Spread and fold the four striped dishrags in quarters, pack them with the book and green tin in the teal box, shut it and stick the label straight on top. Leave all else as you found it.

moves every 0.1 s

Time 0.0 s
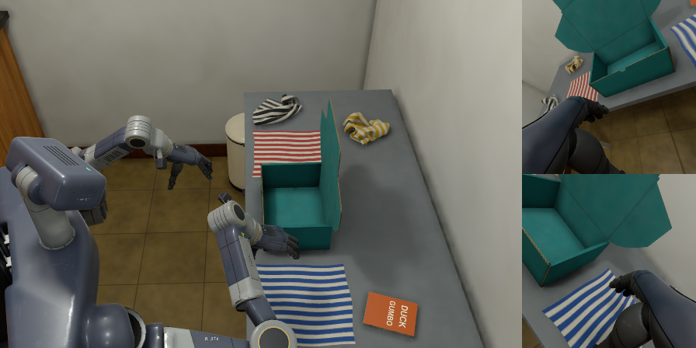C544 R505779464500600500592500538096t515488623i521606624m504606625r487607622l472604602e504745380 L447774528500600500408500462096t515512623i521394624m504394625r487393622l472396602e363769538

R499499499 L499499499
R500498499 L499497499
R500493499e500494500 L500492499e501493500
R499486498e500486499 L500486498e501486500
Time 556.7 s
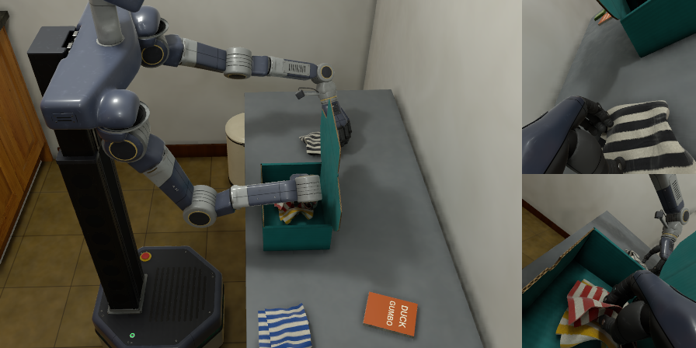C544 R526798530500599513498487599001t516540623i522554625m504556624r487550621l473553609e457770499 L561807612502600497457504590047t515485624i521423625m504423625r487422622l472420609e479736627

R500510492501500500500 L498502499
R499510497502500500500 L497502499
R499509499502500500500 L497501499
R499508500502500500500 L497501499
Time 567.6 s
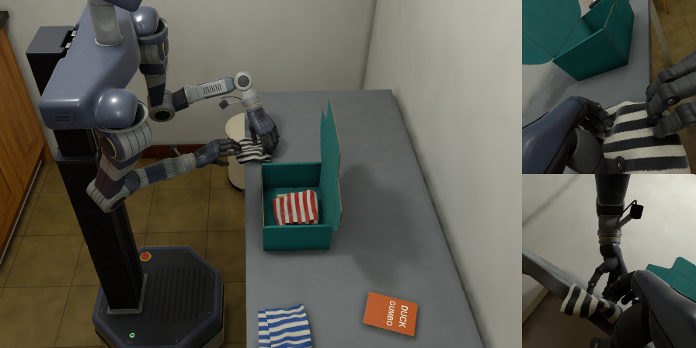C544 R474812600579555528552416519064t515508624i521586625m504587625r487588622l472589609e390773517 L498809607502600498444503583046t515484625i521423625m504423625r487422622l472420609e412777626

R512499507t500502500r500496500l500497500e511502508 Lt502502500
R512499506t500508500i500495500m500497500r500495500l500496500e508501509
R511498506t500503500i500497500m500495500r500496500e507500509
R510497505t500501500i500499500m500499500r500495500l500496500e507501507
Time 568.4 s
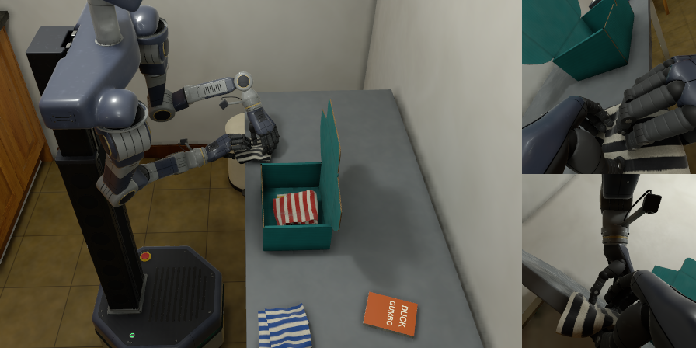C544 R482810605579555528552416519043t515519624i521575625m504578625r487575622l472578610e395773522 L498809607502600498444503583047t515484624i521423625m504423625r487422622l472420609e412777626

Rt500510500i500489500m500488500r500495500l500490500
Rt500502500i500498500m500499500r500497500l500496500
Ri500498500m500498500r500498500l500498500
Rt500504500i500495500m500495500r500495500l500494500
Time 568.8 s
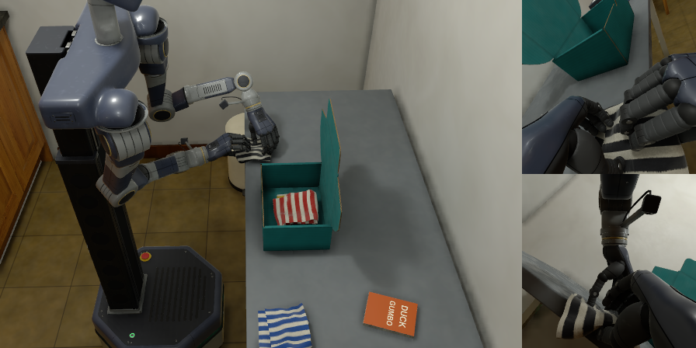C544 R483809605579555528552416519028t515525624i521567625m504570625r487567622l472569610e395773522 L498809607502600498444503583047t515484624i521423625m504423625r487422622l472420609e412777625

Ri500495500m500495500r500495500
Rt500505500i500494500m500494500r500495500l500495500
Rt499505500m500495500r500496500
Rt500502499i500498499m500499499r500495500l500496500
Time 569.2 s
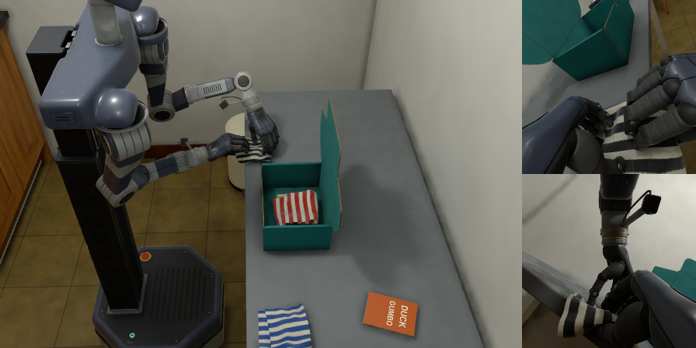C544 R483809605579555528552416519015t515531625i521560626m504562626r487561622l472562610e395773522 L498809607502600498444503583047t515484624i521423625m504423625r487422622l472420609e412777625

Rt500509498i500495499m500498499r500494500l500495500
Rt501515495i500492497m500496498
Rt501516495i499491498m500495499
Ri499494498
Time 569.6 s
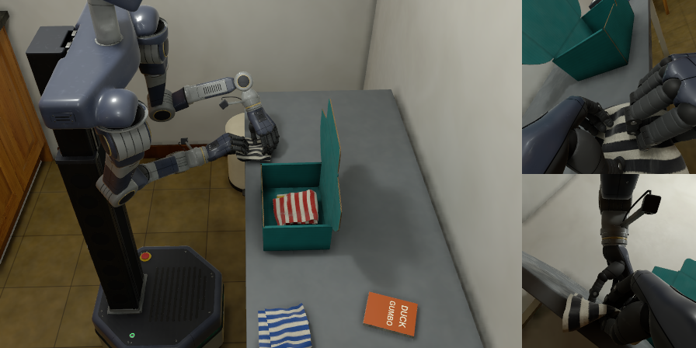C544 R483809605579555528552416519002t516540622i521556624m504559624r487556622l472557610e395773522 L498809607502600498444503583047t515484624i521423625m504423625r487422622l472420609e412777625

Ri499493498r500499500l500499500
Rt501510496m500497499r500498500l500498500
Ri500492497
hold
Rr500499500
Rt501511496
hold
Rm500497499l501499500
Rr500499499 L500500500
L501497500
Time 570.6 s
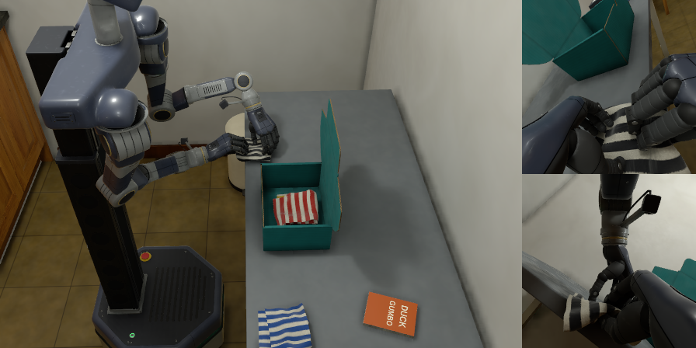C544 R483809605579555528552416519001t516541622i521556625m504557624r487553622l473555610e395773522 L498809607502600498444503583047t516484624i521423625m504423625r487422622l472420609e412777626

R499499499 L502493501
R499498499r500499500 L502488502
R499498499 L503485502t499499500
R499497498 L504484502
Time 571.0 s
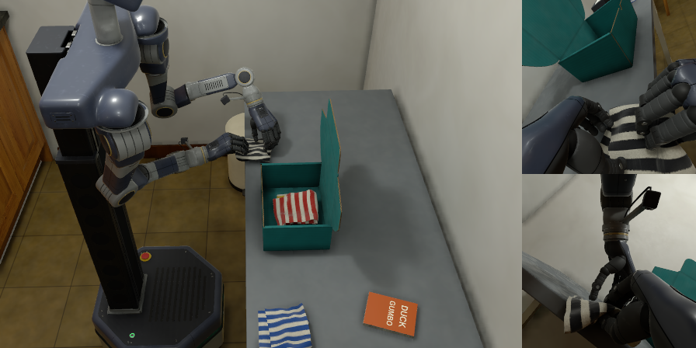C544 R483808605579555528552416519001t516541622i521556625m504557624r487553622l473554610e395773521 L500804608502600497444503583048t517485625i521423625m504423625r487422622l472420609e414776630

R499495497 L505484504
R499492496500498500500 L506484506
R499486494500493500500 L508484509
R500480491500490501500 L509483511
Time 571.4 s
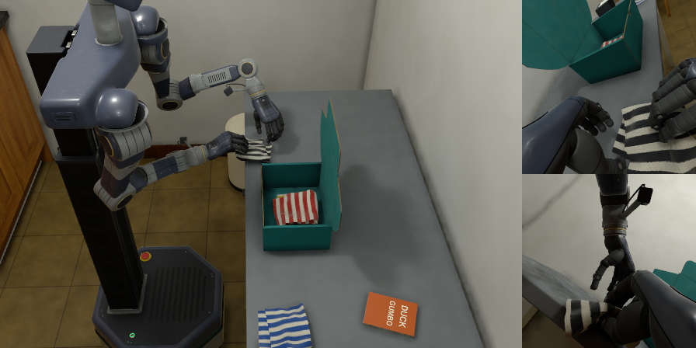C544 R482805603577555532551417521001t516541622i521556625m504557624r487553622l473554610e394774516 L503797611502600497444503583047t516484625i521423625m504423625r487422622l472420609e418773637

R500474489500487501500 L510483512
R500470488500485501500 L510483513499501499500
R500467487500484500500 L508484513
R500467487500484500500 L506484512e509489516
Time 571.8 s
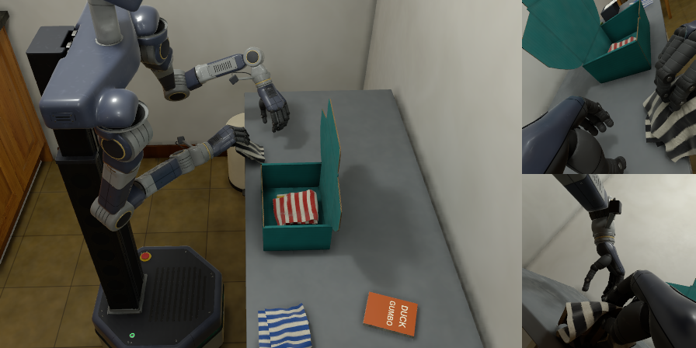C544 R483792599568556548546417532001t516541622i521556625m504557624r487552622l473554610e395777500 L507790617502600496445505583047t516484625i521423625m504423625r487422622l472420609e424768644

R501469487499485501500 L503484510
R501472486498487501500 L500484509500501500500
R503473485498488501500 L498484508
R506473485498488502500 L497484507500501500500
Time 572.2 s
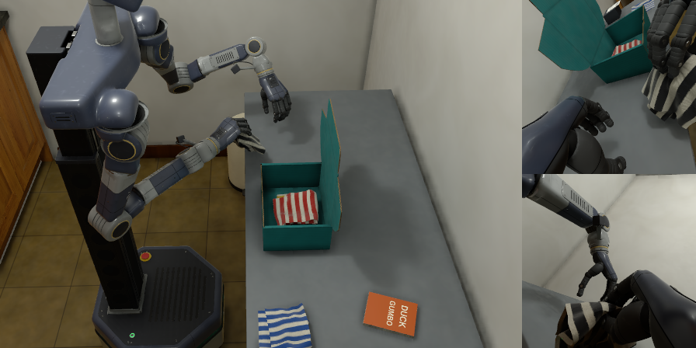C544 R483779594555558559539419543001t516541622i521556625m504557624r487552622l473554610e395778493 L508783621502600496445505584047t516484625i521423625m504423625r487422622l472420609e426764649

R509471485497488503500 L496484506
R511470484496488503500 L495484506500501500500
R513471483496489504500 L494484507499501499500
R513472483495489504500 L494485506499501499500
